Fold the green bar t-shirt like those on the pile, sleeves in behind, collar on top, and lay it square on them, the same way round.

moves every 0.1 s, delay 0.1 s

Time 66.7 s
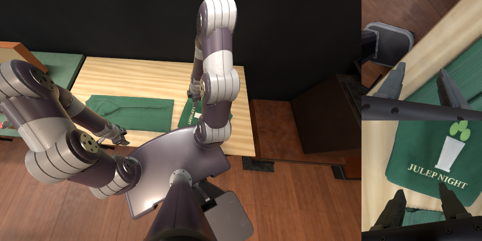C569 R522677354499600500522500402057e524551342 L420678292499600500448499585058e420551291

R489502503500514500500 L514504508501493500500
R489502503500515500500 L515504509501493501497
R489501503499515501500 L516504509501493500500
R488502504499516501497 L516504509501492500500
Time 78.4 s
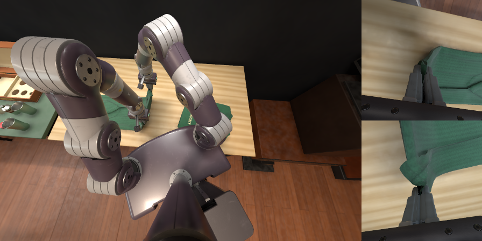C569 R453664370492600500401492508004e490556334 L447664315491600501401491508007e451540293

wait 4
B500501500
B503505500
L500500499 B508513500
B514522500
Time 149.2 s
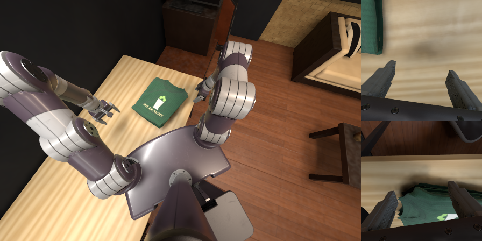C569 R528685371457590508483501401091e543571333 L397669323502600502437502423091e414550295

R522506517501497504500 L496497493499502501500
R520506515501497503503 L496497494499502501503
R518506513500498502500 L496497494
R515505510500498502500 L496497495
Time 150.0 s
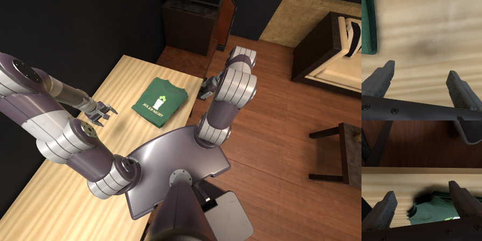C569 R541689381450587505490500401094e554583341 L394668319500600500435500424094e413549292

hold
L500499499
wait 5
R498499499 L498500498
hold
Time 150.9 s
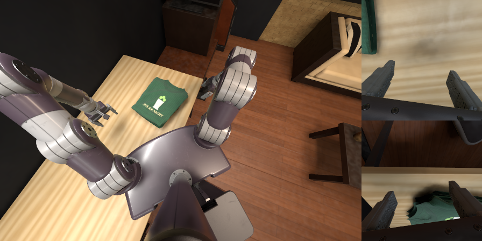C569 R541689381451587505489500401094e554582341 L394668319500600500435500424094e413549293

hold
L500499499
hold
R500497498
R501491496500501498500
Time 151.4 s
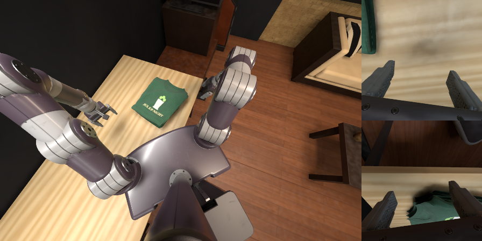C569 R540689381451587505489500401094e554582341 L394668319500600500435500424094e413549292

R502485495500501496500
R503478493499502494500
R503474492499502493500
R504472492499502492500
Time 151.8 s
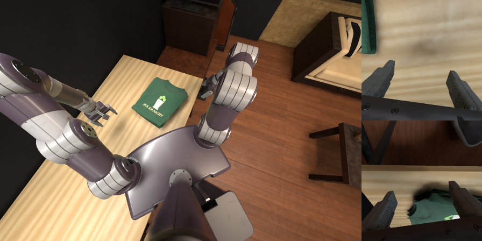C569 R541684380456589506487500401094e552576338 L394668319500600500435500424094e413549292

R504472491498503492500
R504472491498503492500
R504473492498502492500
R504476493499502493500
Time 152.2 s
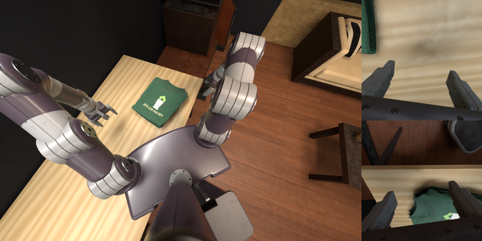C569 R543672376467594506483500401094e548564332 L394668319500600500435500424094e413549293

R503480494499502495500
R501489496
R500496498499500499500
hold
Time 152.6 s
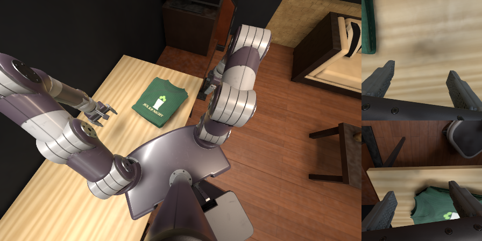C569 R544664375474596506481501402094e545557327 L394668319500600500435500424094e413549293

hold
hold
R500499499
hold
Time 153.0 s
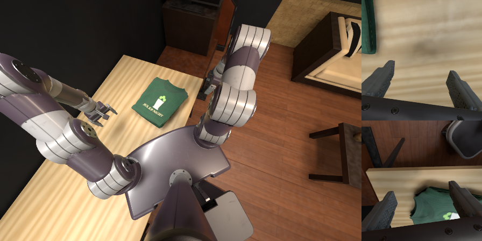C569 R544664374475597505481500402094e545557327 L394668319500600500435500424094e413549292

hold
hold
hold
hold
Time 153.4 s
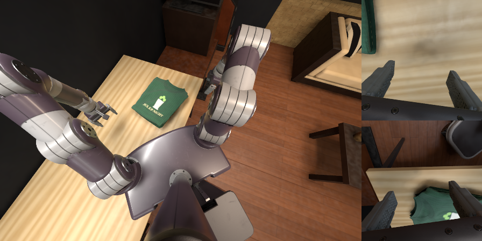C569 R544664374475597505481500402094e545557327 L394668319500600500435500424094e413549293

hold
hold
hold
hold
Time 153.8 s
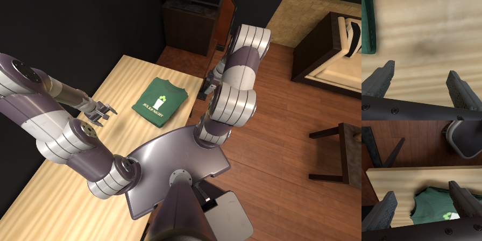C569 R544664374475597505481500402094e545557327 L394668319500600500435500424094e413549293

done
